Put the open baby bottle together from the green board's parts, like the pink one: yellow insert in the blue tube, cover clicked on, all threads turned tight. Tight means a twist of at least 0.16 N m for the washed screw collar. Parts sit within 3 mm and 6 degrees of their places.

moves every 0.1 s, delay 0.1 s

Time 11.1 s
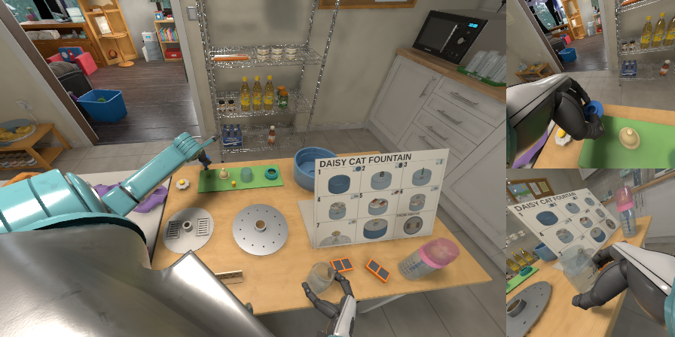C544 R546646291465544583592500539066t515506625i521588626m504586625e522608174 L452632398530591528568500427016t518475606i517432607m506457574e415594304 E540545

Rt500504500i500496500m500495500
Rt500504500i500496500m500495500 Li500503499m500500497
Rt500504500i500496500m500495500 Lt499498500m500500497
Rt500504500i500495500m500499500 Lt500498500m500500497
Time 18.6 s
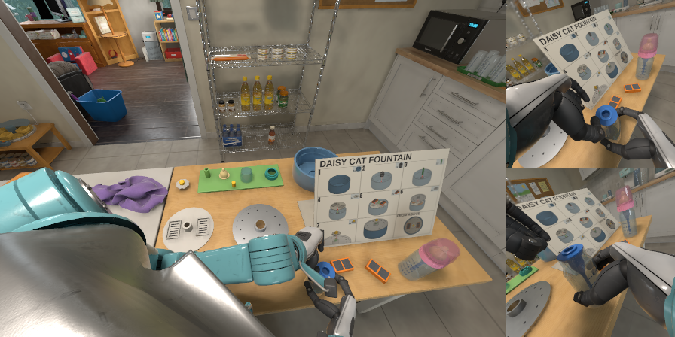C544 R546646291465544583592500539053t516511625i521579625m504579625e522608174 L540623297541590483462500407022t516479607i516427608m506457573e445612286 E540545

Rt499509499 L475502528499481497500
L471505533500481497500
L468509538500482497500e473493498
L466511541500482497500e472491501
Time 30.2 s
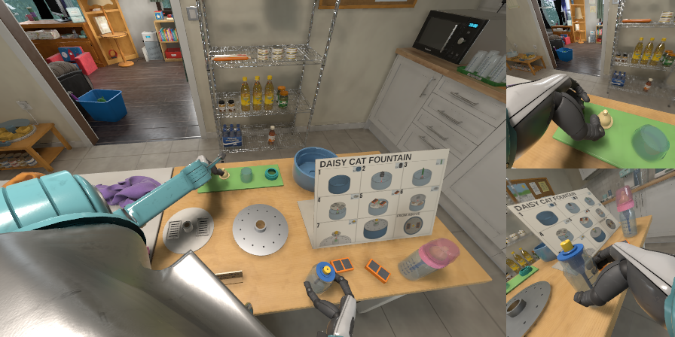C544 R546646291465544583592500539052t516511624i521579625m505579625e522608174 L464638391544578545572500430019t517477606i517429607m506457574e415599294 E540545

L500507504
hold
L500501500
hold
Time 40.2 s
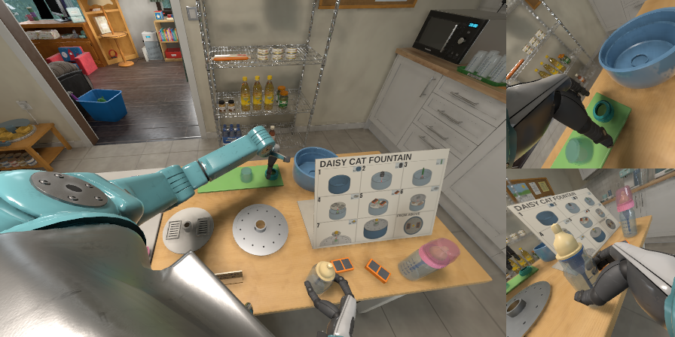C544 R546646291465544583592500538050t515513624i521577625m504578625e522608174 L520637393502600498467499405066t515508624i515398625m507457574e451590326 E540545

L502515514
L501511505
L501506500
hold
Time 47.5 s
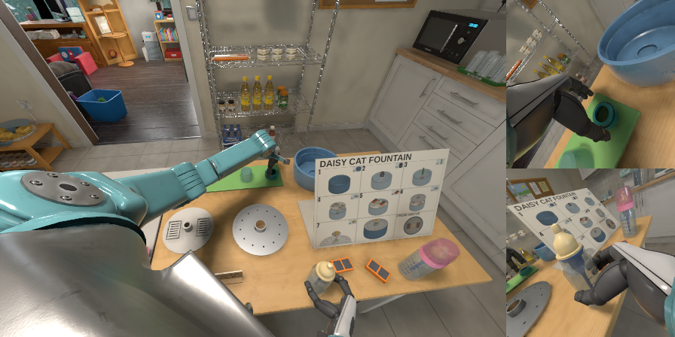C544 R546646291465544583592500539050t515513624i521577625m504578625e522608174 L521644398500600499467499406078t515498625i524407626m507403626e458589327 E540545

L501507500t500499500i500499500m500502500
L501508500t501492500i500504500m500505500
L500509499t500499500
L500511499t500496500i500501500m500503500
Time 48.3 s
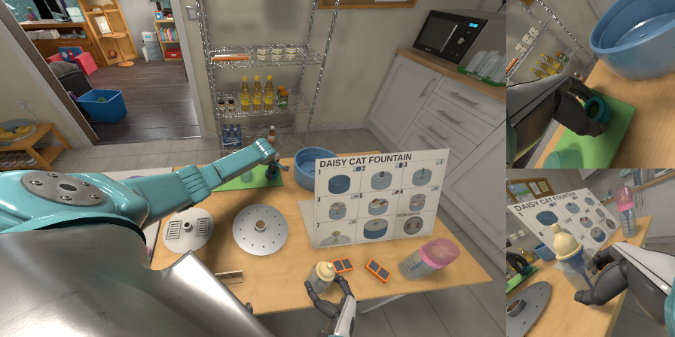C544 R546646291465544583592500539050t515513624i521577625m504578625e522608174 L521652398500600499467499406057t515487625i524414626m506416626e461590326 E540545

Lt500497500i500503500m500505500
Lt500502500i500503500m500500499
Li500504500m500499500
hold
Li500504500
Li500505500
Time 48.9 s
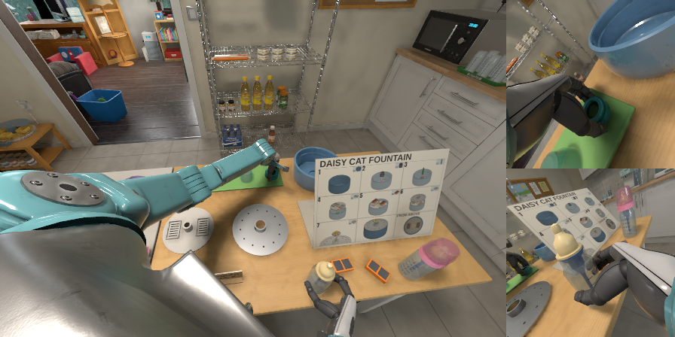C544 R546646291465544583592500539050t515513624i521577625m504578625e522608174 L521653398500600499467499406056t515488625i524418626m507416626e461590326 E540545

Rt504537490m501486497 Lt500498500i500501500m500502500
Lt501491499i500503499m500505499
Lt501484498i499505499m500507498
L500499500t501484498i499507499m500507498
L500494499t501484498i499510499m500508499
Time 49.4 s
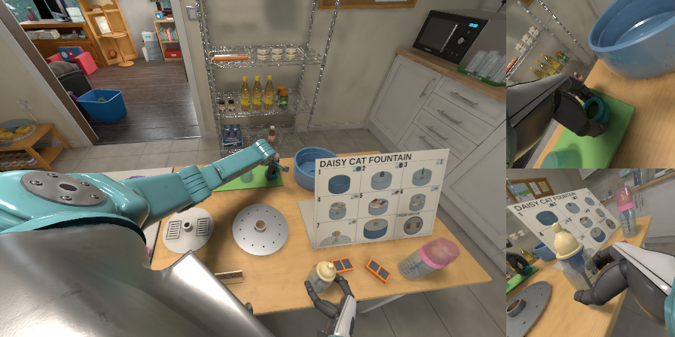C544 R546646291465544583592500539050t516513624i521577625m505578625e522608174 L521653398500600499467499406052t515486624i524420625m507419625e461591326 E540545

L498488496e490498502
L495482487e479501500
L492480477500501500500
L491480464
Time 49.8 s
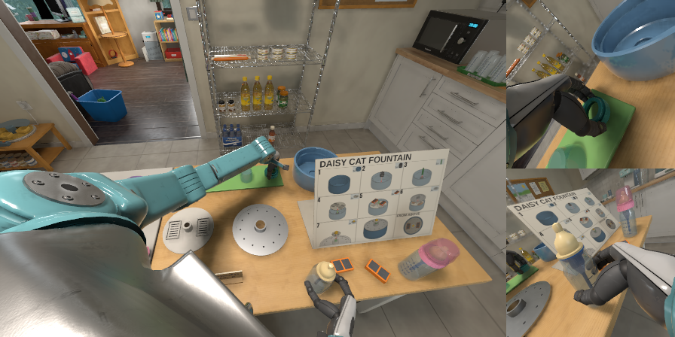C544 R546646291465544583592500539050t516513624i521577625m505578625e522608174 L520648396500600500467500406051t515486624i524420625m507420625e457591326 E540545

L493480455500502500500
L496479451500503500500
L499479450
L502479449499502501500
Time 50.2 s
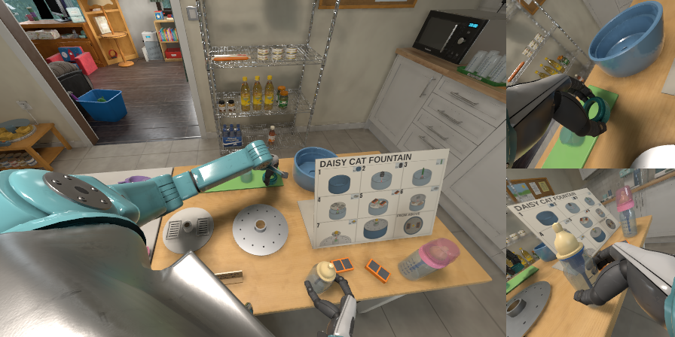C544 R546646291465544583592500539050t516513624i521577625m505578625e523608174 L517639378500600501464501407051t515486624i524421625m507420625e443594321 E540545

L504479449499503501500
L506479450499503500500e497504494
L508479450499502500500e503505495
L510478450499502500500
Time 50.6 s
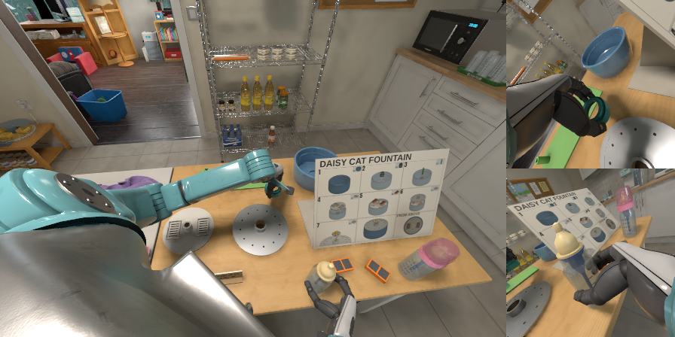C544 R546646291465544583592500539050t516513624i521577625m505578625e523608174 L519630356500600501460501408051t515486624i524421625m507420625e439596317 E540545

Rt501537490 L511478450499503501500
L513479451499503501500
L515479453499502500500
L514481458499502500500
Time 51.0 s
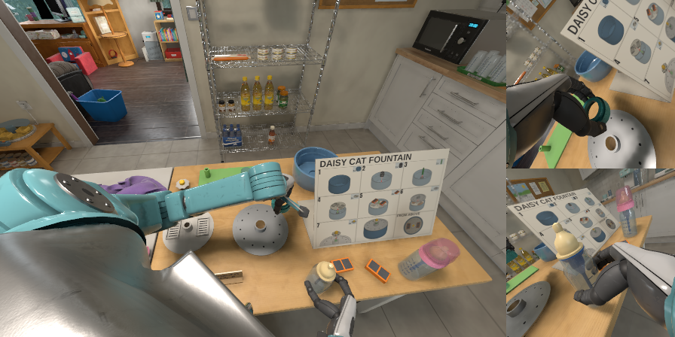C544 R546646291465544583592500539050t516513624i521577625m505578625e522608174 L523621335500600500457500410051t515486624i524421625m507420625e444600314 E540545

R500500500 L513483463e529503498
L515484466500503500500e526479528
L513488472e522452555
L507493481499501501500e521446553
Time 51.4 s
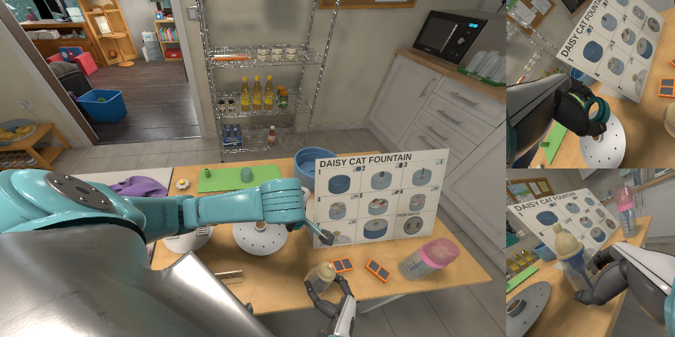C544 R546646291465544583592500538050t516513624i521577625m505578625e522608174 L529613318501600500454501411051t515486624i524421625m507420625e456599317 E540545

L506495484e523454536
L508494482e526462523
L511494477499502500500e533465515
L516495470499503500500e542467508
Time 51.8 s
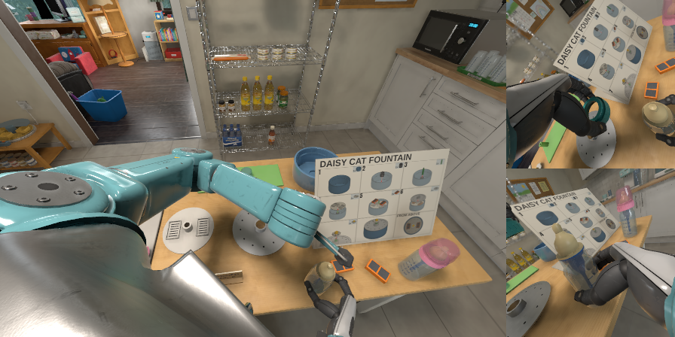C544 R546646291465544583592500538050t515513624i521577625m505578625e522608174 L533610310500600500453500411051t515486624i524421625m507420625e467579334 E540545

L520497467499503501500e547471499
L523499469499503501500e545476493
L521505475e536483491
L517514483500502500500e524490492
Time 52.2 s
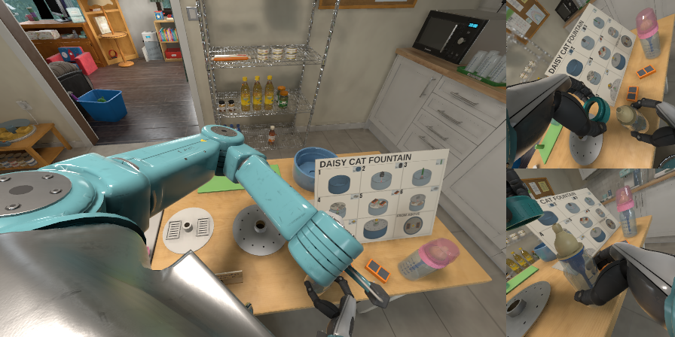C544 R546646291465544583592500538050t515513624i521577625m505578625e522608174 L541609297499600500450500414051t515486624i524421625m507420625e485567334 E540545

L511520490e514494494
L505524496e507495498
L501521499e502498500
L500513501e500501500
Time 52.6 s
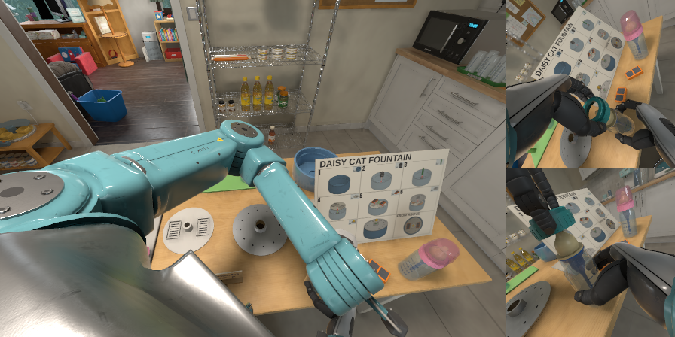C544 R546646291465544583592500539050t515513624i521577625m505578625e522608174 L546617292499600500448500414051t515486624i524421625m507420625e493563331 E540545

L500507500e499501501
hold
hold
Lt500484498
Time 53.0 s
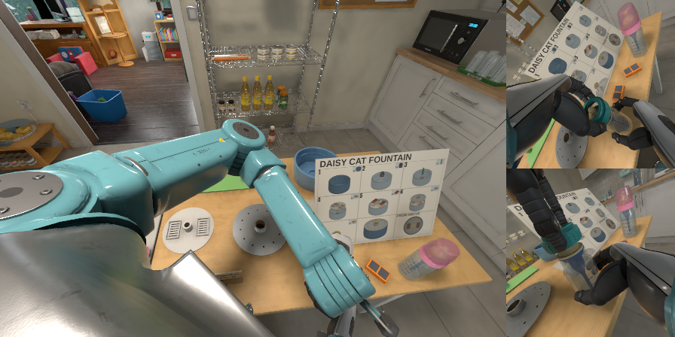C544 R546646291465544583592500539050t515513624i521577625m505578625e522608174 L546621292499600500448500415051t515486624i524421625m507420625e493563331 E540545

hold
hold
L500502499
L499504499
L499507498
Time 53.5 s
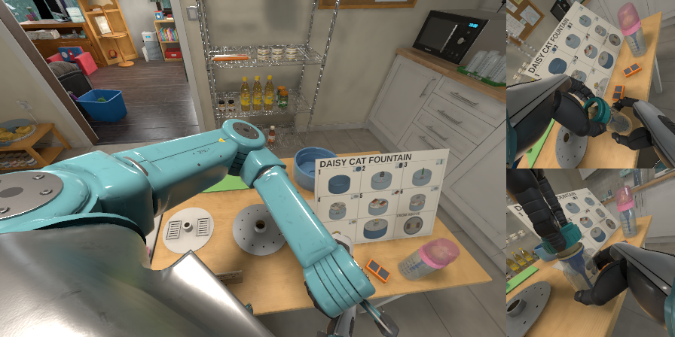C544 R546646291465544583592500539050t515513624i521577625m505578625e522608174 L546621292499600500448500415051t515486624i524421625m507420625e493564331 E540545

L499509499
L500509499
L500508499
L500506500
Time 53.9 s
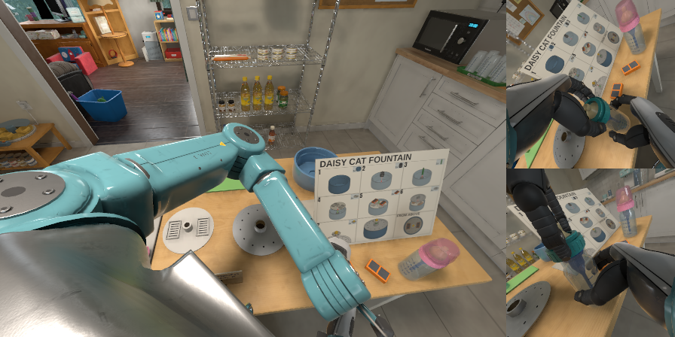C544 R546646291465544583592500539050t515513624i521577625m505578625e522608174 L545624292499600500448500414051t515486624i524421625m507420625e493566330 E540545

L500504500
hold
L500501500
hold
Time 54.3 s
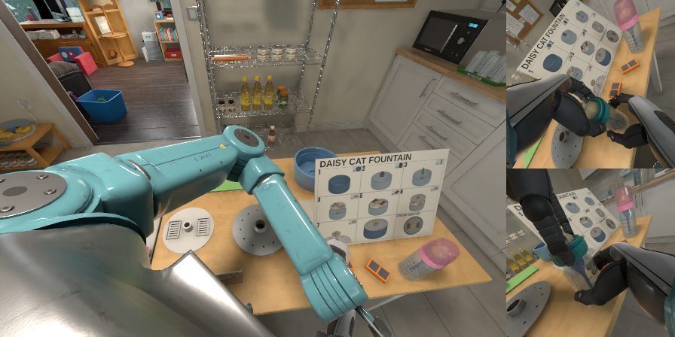C544 R546646291465544583592500539050t515513624i521577625m505578625e522608174 L545626291499600500448500414051t515486624i524421625m507420625e493567330 E540545

hold
L500501500500511500500
L500501500499524500500
Rt503537490 L500501501499538500500e478475521
L500501500500549500500
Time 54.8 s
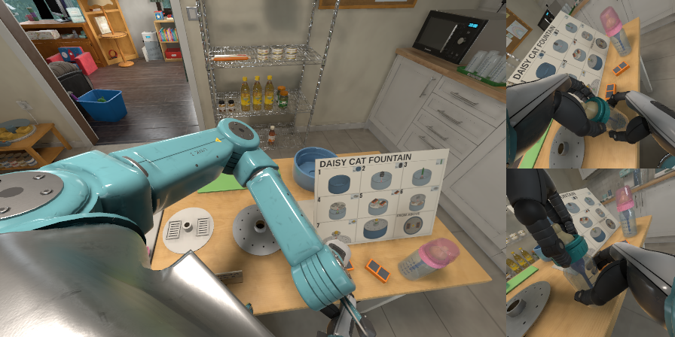C544 R546646291465544583592500538050t515513624i521577625m505578625e522608174 L545626291499600500430499429051t515486624i524421625m507420625e490564333 E540545

L500501500500554500500e469465522
L499501500499555500500t502483498
L499502500499555500500e486457511
L500502500498553500500
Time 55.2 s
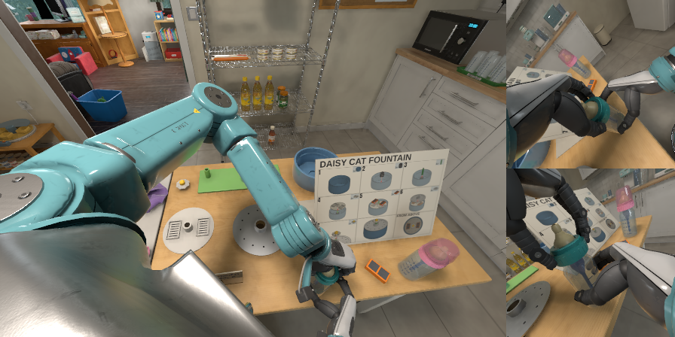C544 R546646291465544583592500539050t515513624i521577625m505578625e523608174 L545627291499600501400499499051t515486624i524421625m507420625e479550342 E540545

L500501500498542500500
L500501500499531499500
L500501500499525500500
L501501500499524500500
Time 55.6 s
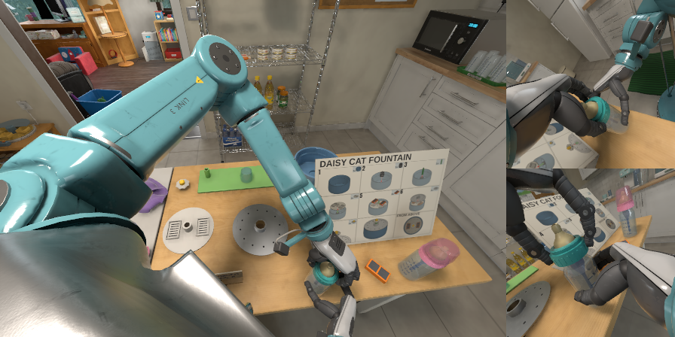C544 R546646291466544583592500538050t515513624i521577625m505578625e522608174 L545626291500600500416500554051t515486624i524421625m507420625e484531340 E540545

L502500499499521499500e529477479
L501500499500516500500e516490488
Re501501500 L499501500500511501500e503502498
L499501501500510501500
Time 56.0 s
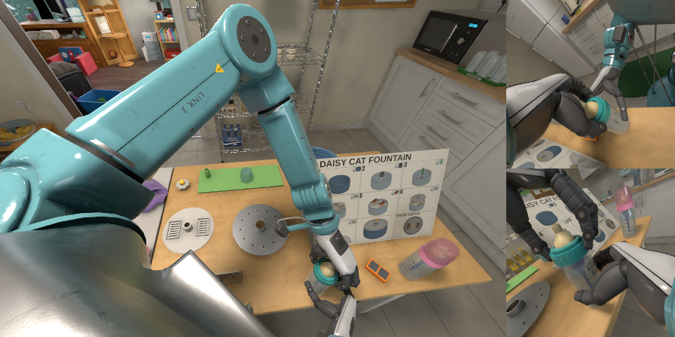C544 R546646291466544583592500538050t516513624i521577625m505578625e522608174 L546626291500600500433500574051t516487624i524421625m507420625e495521332 E540545

L499501500500510500500
L500501500500510500500
L500501500500509500500
L500501500500509500500
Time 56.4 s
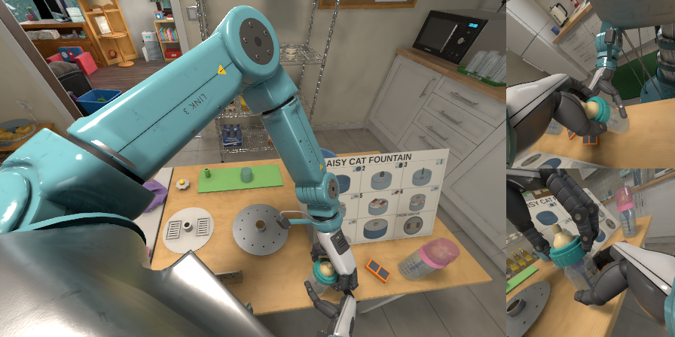C544 R546646291466544583592500538050t516513624i521577625m505578625e522608174 L545626291499600500444500583051t516486624i524421625m507420625e496521332 E540545

L500501499499510500500e502504500
L500501499499510500500
Re501500499 L500501500500509500500e501505501
L500501499500513500500
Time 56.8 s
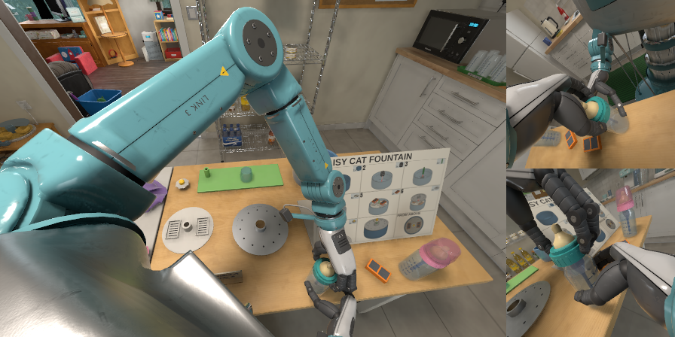C544 R546645291466544583592500538050t515513624i521577625m505578625e522608174 L545626291499600500457500590051t516486624i524421625m507420625e497521331 E540545

L500501498499530500500e506519500
L500501498499546500500e508531500
L500501500500553500500t500483497i499508499e511539497
L500501500500555500500e515541491
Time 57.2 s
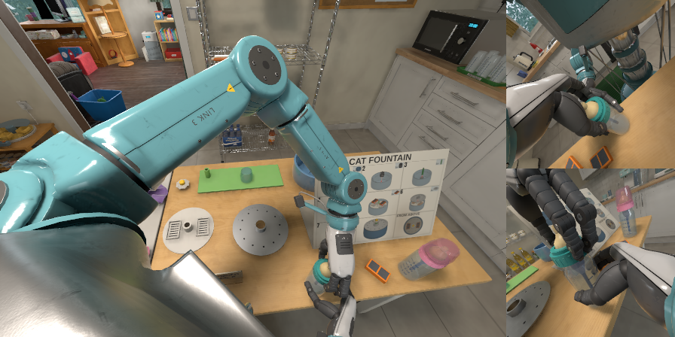C544 R546646291466544583592500538050t515513624i521577625m505578625e523608174 L545626291500600500505500600051t516487624i524421625m507420625e500529331 E540545

L500501500500555500500e519539485
L500501500500554500500e524529478
L499501500500554500500e523522476
L499501499500555500500e518524478
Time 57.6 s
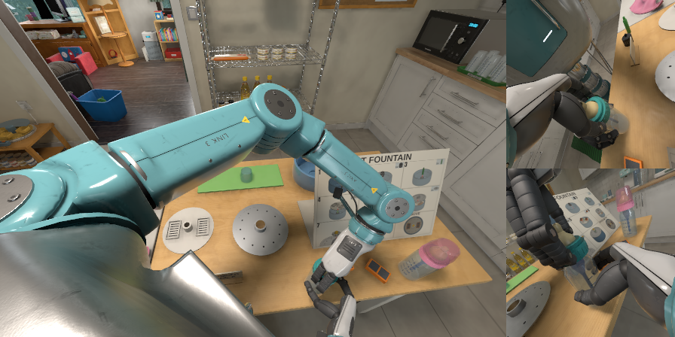C544 R546646291466544583592500538050t515513624i521577625m505578625e522608174 L545626291500600500575500566051t515486624i524421625m507420625e507544325 E540545

L500501499500555500500e512527481
L500501500500552500500e507527485
L500501500500542500500e503521490
L500501499500530500500e502515493
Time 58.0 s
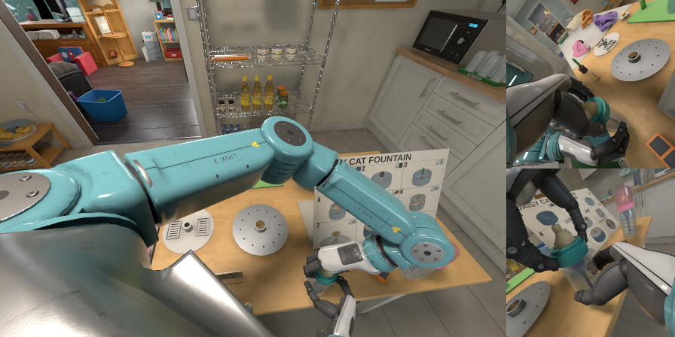C544 R546646291466544583592500538050t515513624i521577625m505578625e522608174 L545627291500600499600500495051t515487624i524421625m507420625e512554318 E540545

L500501499500516500500
L500501499500506500500t500488499i500506500m500505499
Rt504537490 L500501500500503500500t500497500i500502500m500502500e499505499
L500501500500503500500t500501500i500499500m500499500e499507499
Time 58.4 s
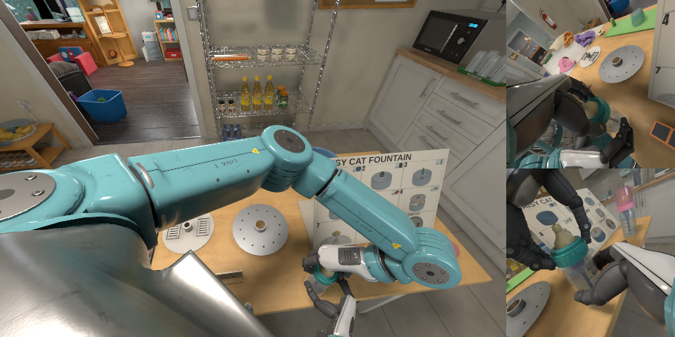C544 R546646291466544583592500538050t515513624i521577625m505578625e523608174 L545627291500600500597500474051t515487624i524421626m507420625e512558316 E540545

Lt500501500i500499500m500499500
L500501499500497500500t500501500i500498500m500498500
L500500499500483500500t500502500i500497500m500497500e495510501
L500500500500467500500t500505500i500494500m500495500
